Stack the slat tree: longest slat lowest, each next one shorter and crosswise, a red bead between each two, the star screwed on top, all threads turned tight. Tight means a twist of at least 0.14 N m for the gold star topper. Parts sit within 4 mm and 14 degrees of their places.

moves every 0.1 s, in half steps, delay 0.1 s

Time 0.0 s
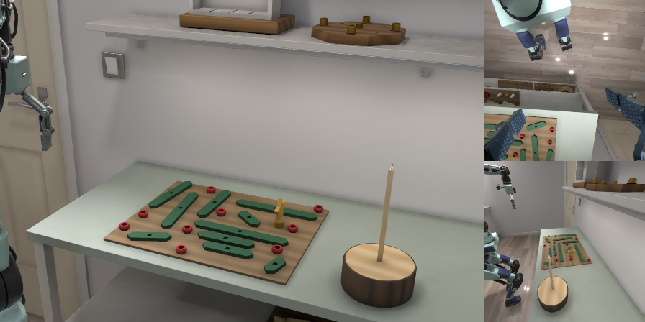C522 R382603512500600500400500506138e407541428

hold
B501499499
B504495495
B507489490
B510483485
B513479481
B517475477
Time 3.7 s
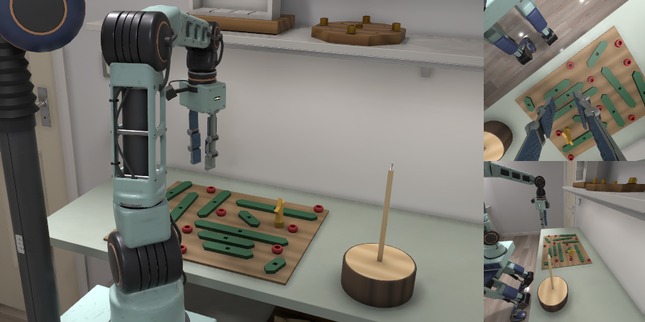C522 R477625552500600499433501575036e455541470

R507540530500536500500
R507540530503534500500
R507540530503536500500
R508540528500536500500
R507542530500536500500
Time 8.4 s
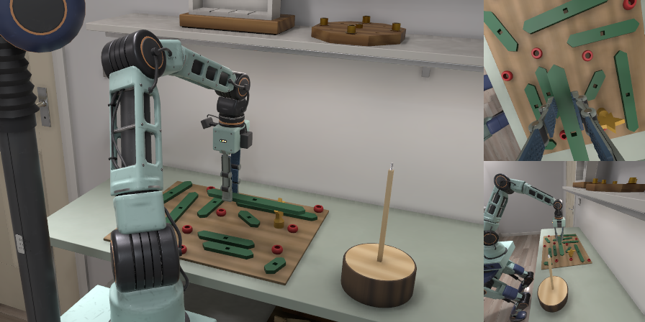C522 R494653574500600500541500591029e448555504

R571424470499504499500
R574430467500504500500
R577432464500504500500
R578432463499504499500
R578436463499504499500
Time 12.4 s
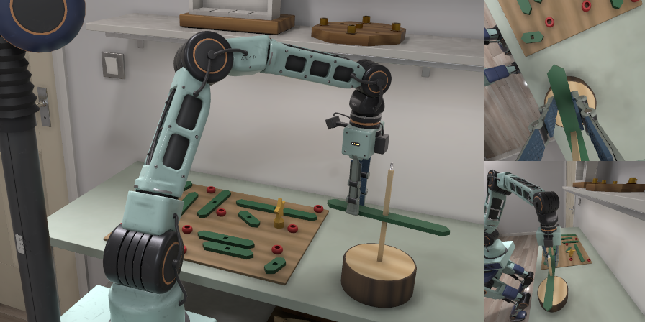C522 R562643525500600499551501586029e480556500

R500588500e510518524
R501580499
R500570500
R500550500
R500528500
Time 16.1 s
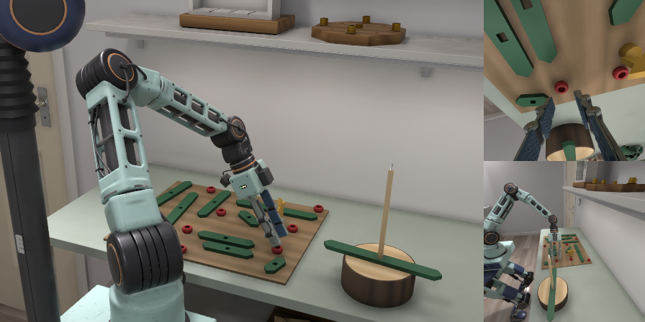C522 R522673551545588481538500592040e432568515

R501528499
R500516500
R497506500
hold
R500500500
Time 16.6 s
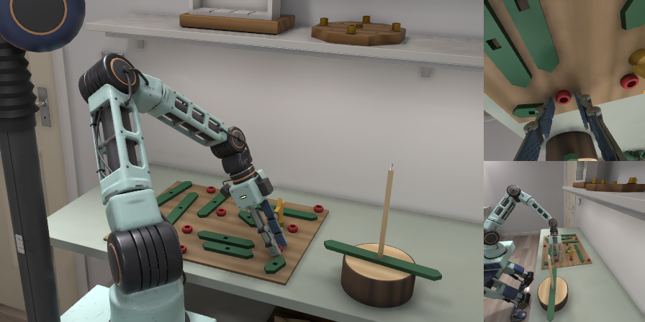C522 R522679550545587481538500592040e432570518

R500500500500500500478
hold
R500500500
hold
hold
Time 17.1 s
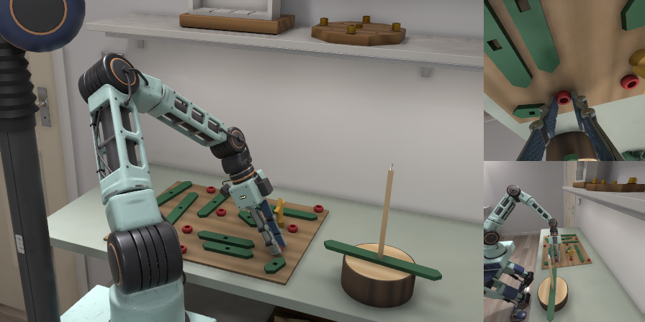C522 R522679550545587481538500592027e432570518

hold
hold
hold
R500484500
R503466500
R510438496500498500500
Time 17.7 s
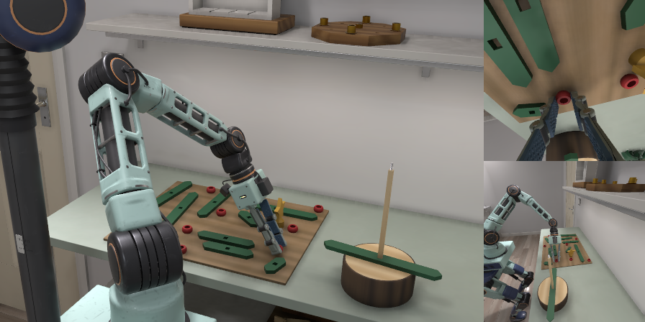C522 R522677550545587481538500592026e432569516

R520414495500494500500
R528402489500488500500
R538400485499482499500
R547404482499476499500
R554406481500472500500
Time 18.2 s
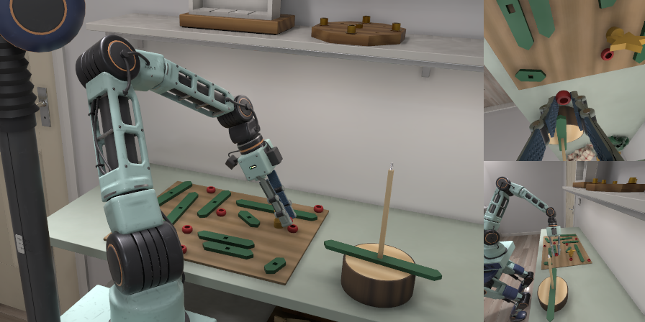C522 R529653548547588487527500596026e438555501

R560408478500472500500
R561412474499472499500
R563414473499470499500
R566416470499470499500
R567418466500472500500
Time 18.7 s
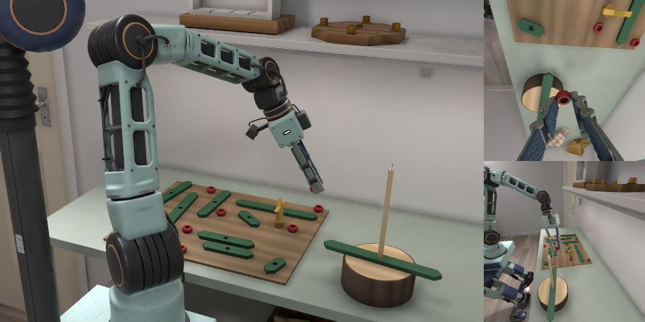C522 R545628541548588500499500600026e451544480

R566422464501472499500
R567424460500470497500
R567426454499470499500
R569432450500474500500
R567440446500478500500
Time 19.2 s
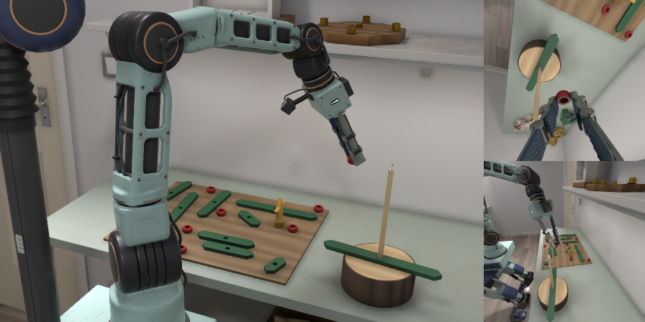C522 R563607529546588514472500596026e462541466

R560460444499484499500
R549480450499490499500
R532502464
R514516480
R504514493
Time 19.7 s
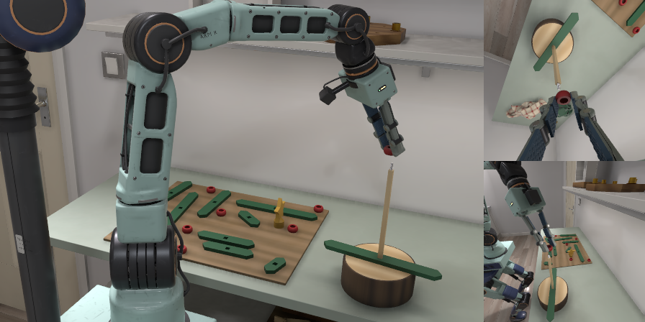C522 R576601516544588518462500593026e464541468

hold
hold
R501506501
R501514501
R500520500
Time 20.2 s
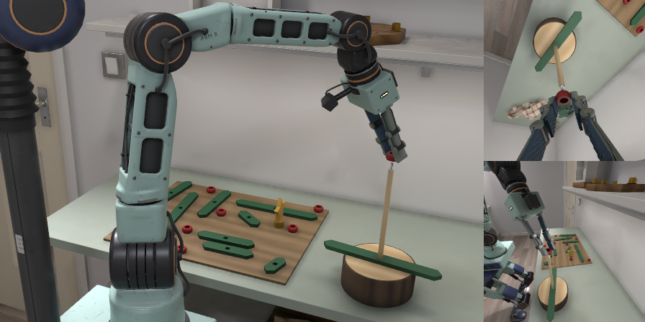C522 R576603516545588518462500593026e464541469

R500524500
R500526500
R499530501
R500546500
R500566500
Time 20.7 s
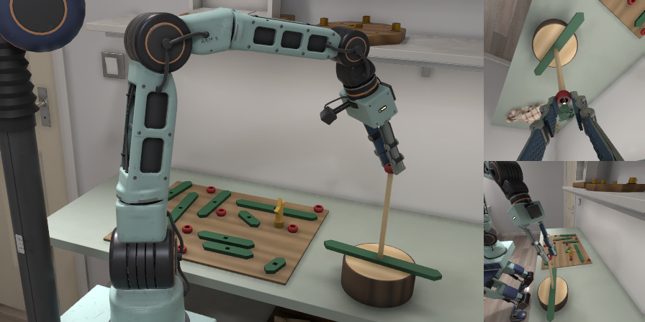C522 R576613516545588518462500593026e464541470

R500582500e501506527
R500592500e504508535
R500596500e511510537
R501596499e516512537
R500596500e522512537
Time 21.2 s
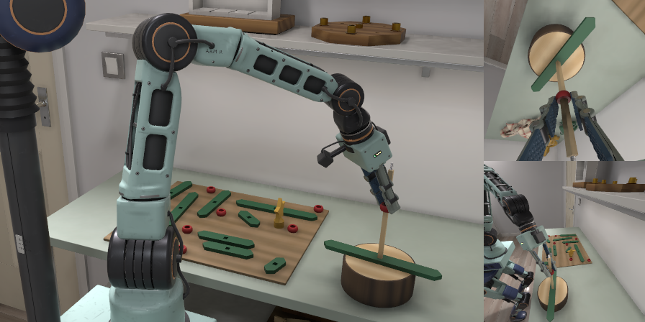C522 R576637516545588518462500593026e467544480

R500598500e529514536
R501592499e532516530
R500582497e535516525
R500558500e528510515
R500534500e518506507
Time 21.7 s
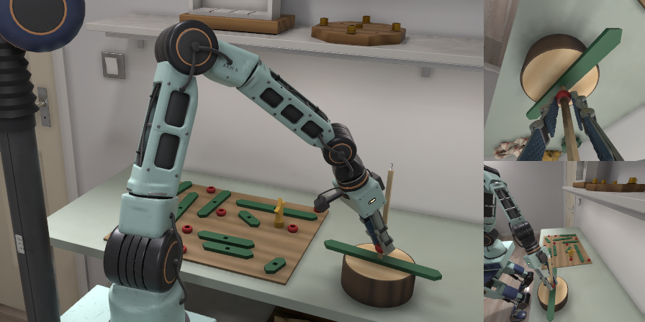C522 R576659516545587518462500593026e474547487

R499514499e508504503
R499504499e501502501
hold
hold
R500502500500500500517
hold
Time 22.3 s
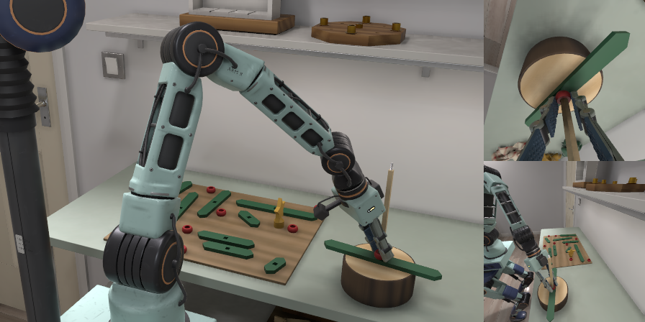C522 R576662516545587518462500593026e476548488

hold
hold
hold
hold
R493498498500498500500
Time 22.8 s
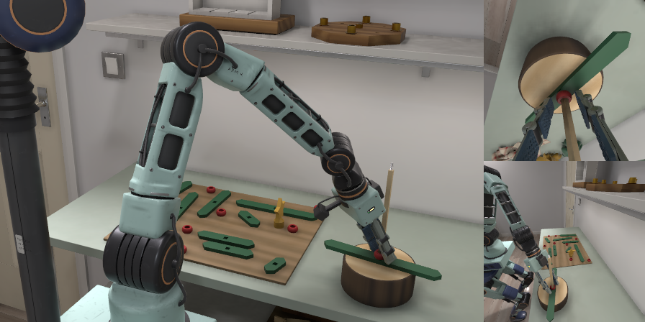C522 R576662516545587518462500593043e476548487

R480492494
R460482494499492501500
R439472503499482504500
R433476515497472506500
R443486527496466507500
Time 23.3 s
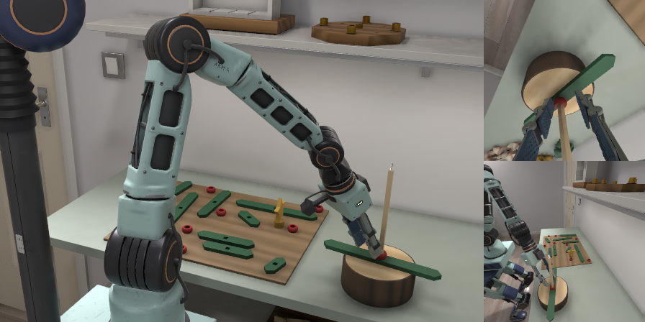C522 R564657517540588523450500587044e469543477

R457494539494464508500
R468498542494462508500
R475500541494462506500
R480502542494464506500
R480502545494464506500
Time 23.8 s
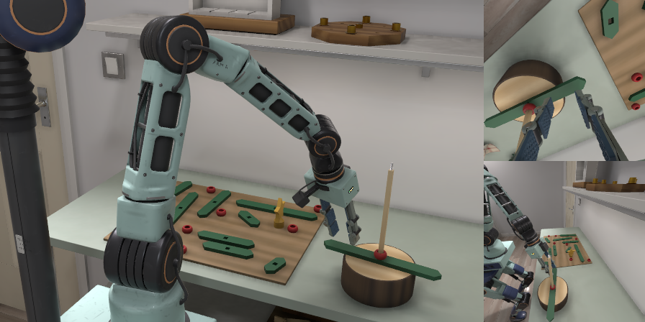C522 R555657528526592529424501565044e471544477

R481502544494462506500
R482504542494462506500
R484504544494462503500
R485504545494464503500
R485502545494464503500
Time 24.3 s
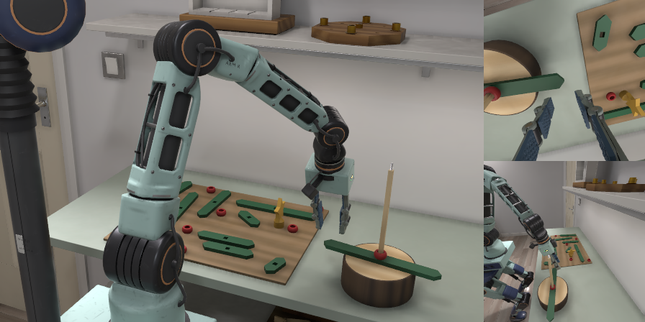C522 R551657540511595530406500534044e475547485

R487504544493464501500e514518537
R485504545493462501500
R487504546493462501500
R489504544493464501500
R489504544492464500500
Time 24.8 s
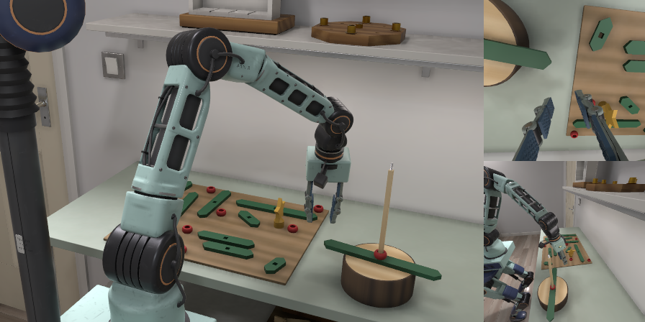C522 R548658551501597525400500502043e479551493

R489506544493464498500
R488506545493464498500
R489504544493464498500
R491504545494464497500
R492506544494462497500
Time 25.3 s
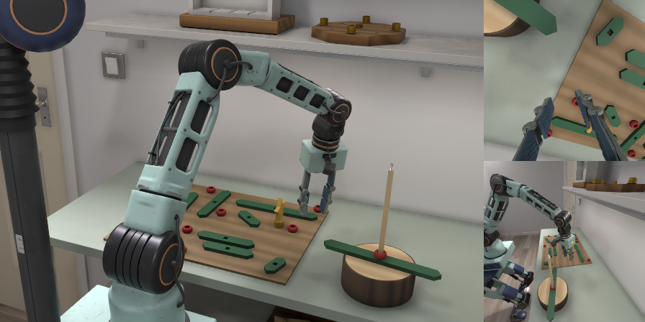C522 R545659563494598516405500468044e483558502

R491506545494462497500
R491506545493464496500
R491506545494464494500
R491508545496464496500
R494508545496464496500
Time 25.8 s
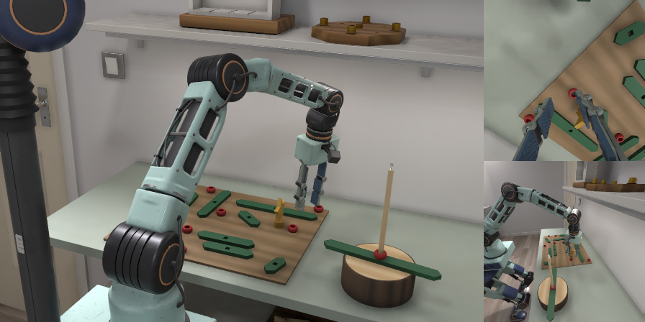C522 R542661577493600507425500434044e487568512

R494508545496462493500e501536535
R492510547496462493500
R492512552496464493500
R493522559497466494500
R493534568497470494500
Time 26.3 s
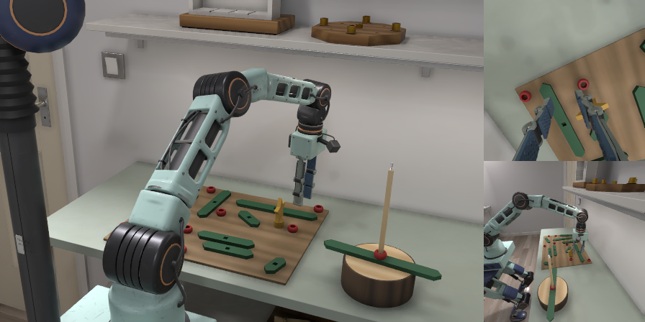C522 R541664591498600501452499412044e489580522

R495538558499478496500
R495538535500488497500
R501526513
R501510504
R500502500503500500500
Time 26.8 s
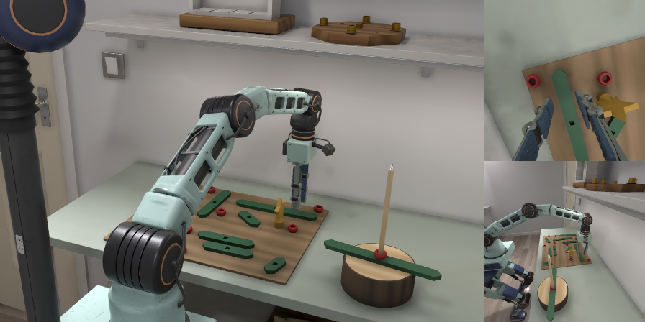C522 R540672599500600499462499408044e490590528

hold
hold
hold
R500512500
R501526499
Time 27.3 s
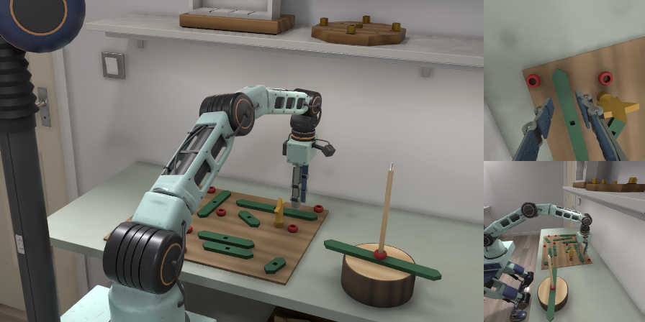C522 R540673599500600500462500408044e490589528

R501534499
R501534499
R499524499
R500510500
R500502500
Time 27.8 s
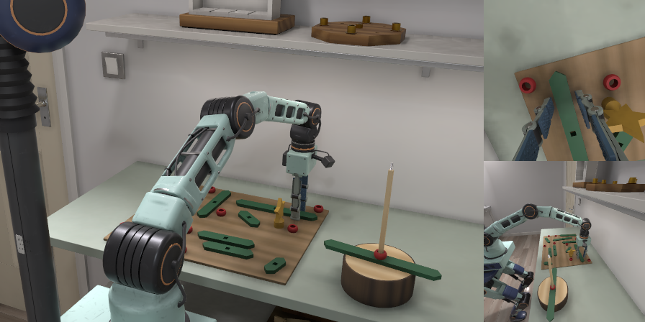C522 R540680599500600500462500408044e490591529

R500500500500500500476
R500500500
hold
hold
hold
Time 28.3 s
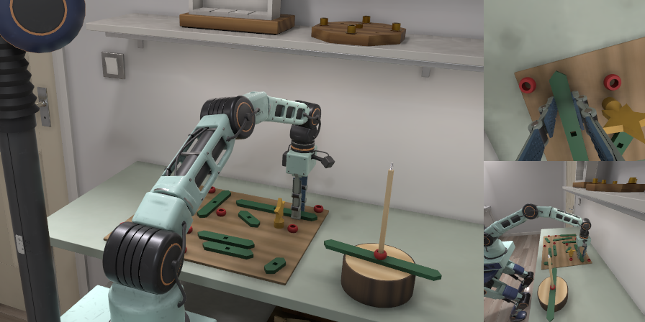C522 R540680599500600500462500408029e490591529

hold
hold
hold
R501486499
R503468497500502500500
R507440490500506500500
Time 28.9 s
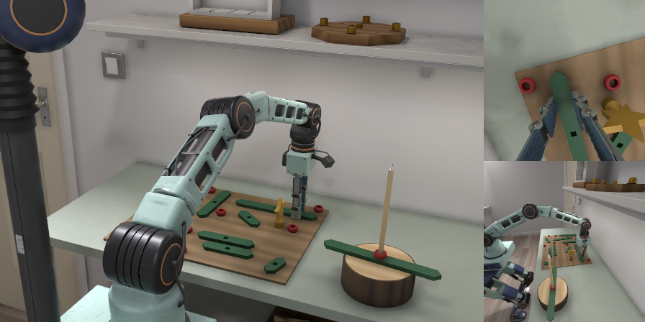C522 R540678599500600500462500408029e490590528

R513422479500512500500
R523422458500520500500
R529440438499526501500
R534462426499532501500e492448466
R531480420499536501500
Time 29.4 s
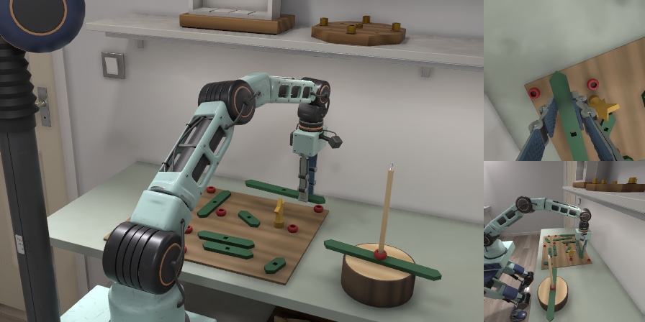C522 R546661588500600501446501416029e489577520

R525492420499536501500
R524498418499538499500
R518498418499538499500
R517498417497536500500
R514494417499536501500
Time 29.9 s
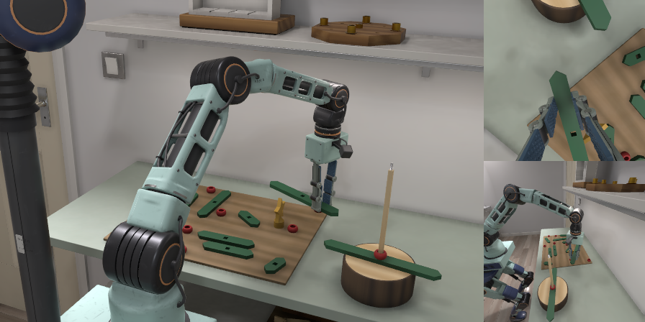C522 R552659567500600501422501437029e487567512

R511492417499536501500
R508486417499536501500
R507480418499536501500e482470467
R507472421500536500500
R504466427497536500500
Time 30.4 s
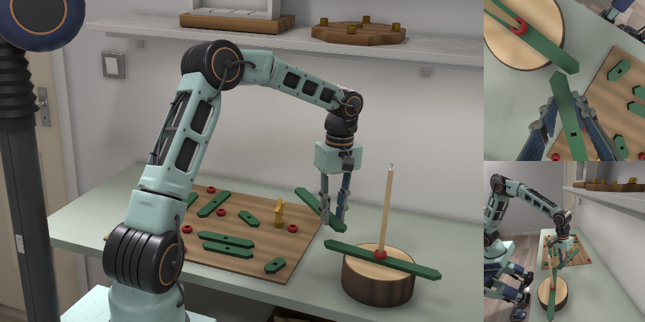C522 R554655542500600501404500471029e482555499

R504458427497536500500
R504452432499536501500
R504444435499536501500
R504440441499536501500
R505436448499536501500
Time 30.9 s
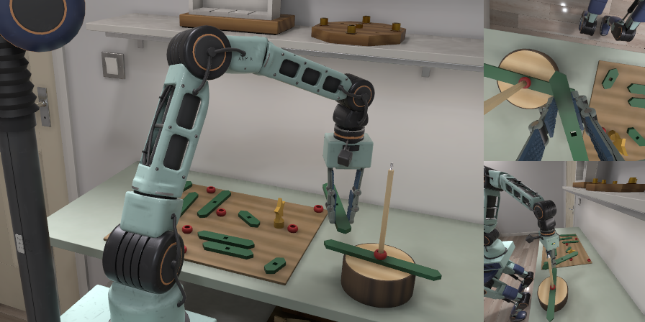C522 R555644525500600500400500502029e478550490

R508430453500538500500
R509426458500536500500
R511420459499536501500
R515412463499532501500
R519410468499528501500
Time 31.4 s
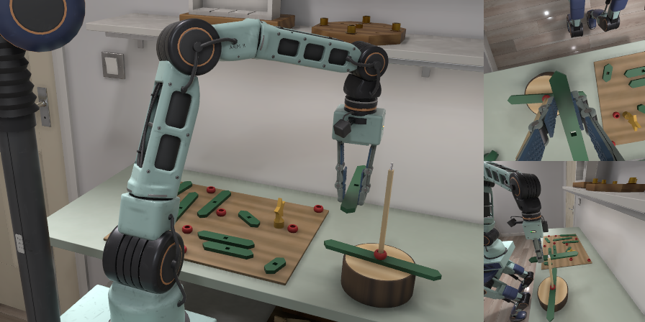C522 R557622511500600500408500539029e475545480

R520414475499520501500e513506507
R521426482500510500500e517510514
R519456490500504500500
R513482496
R507496499
